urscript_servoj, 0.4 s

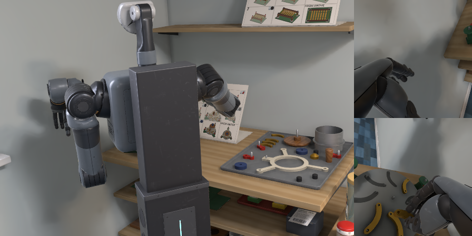R joints 37 43 -20 85 85 -89 -58, 598 -223 928, -2 1 -100, 8 100 0, 7, tips 17 34 124, 24 57 125, 6 57 125, -13 42 57. L joints 8 -2 1 144 -3 -114 -1, 434 259 1027, 0 0 -100, -100 0 0, 96, tips 17 13 122, 29 -106 123, 6 -107 125, -18 -107 121. Torso joints 676. Base. Camera -1263 365 1530, 91 -31 -29, -35 -94 -7
servoj([0.6479, 0.7467, -0.3404, 1.4800, 1.4841, -1.5499, -1.0080]) # right
rq_move(236) # right
set_thumb([0.017, 0.034, 0.124]) # right
set_index([0.024, 0.057, 0.125]) # right
set_middle([0.006, 0.057, 0.125]) # right
set_ring([-0.013, 0.042, 0.057]) # right
servoj([0.1405, -0.0373, 0.0108, 2.5098, -0.0560, -1.9966, -0.0168]) # left
rq_move(0) # left
set_thumb([0.017, 0.013, 0.122]) # left
set_index([0.029, -0.106, 0.123]) # left
set_middle([0.006, -0.107, 0.125]) # left
set_ring([-0.018, -0.107, 0.121]) # left
set_torso([0.676])
set_base([0.000, 0.000, 0.0000])

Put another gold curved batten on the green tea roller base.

servoj([0.8393, 0.5718, -0.4782, 1.1278, 1.4607, -1.5625, -1.2954]) # right
rq_move(255) # right
set_thumb([0.018, 0.047, 0.120]) # right
set_index([0.023, 0.050, 0.123]) # right
set_middle([0.006, 0.052, 0.123]) # right
set_ring([-0.013, 0.042, 0.056]) # right
servoj([0.1403, -0.0381, 0.0093, 2.5118, -0.0565, -1.9988, -0.0161]) # left
set_base([0.000, 0.000, -0.0003])
